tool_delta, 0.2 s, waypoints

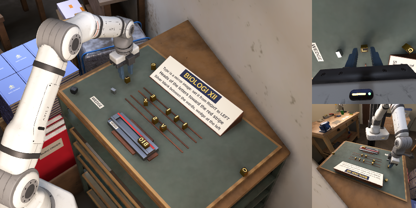R -117 1033 1087, 0 100 1, 74 -1 67, 32. Camera 1092, 0 75 67, 100 0 0

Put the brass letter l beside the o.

R499501514
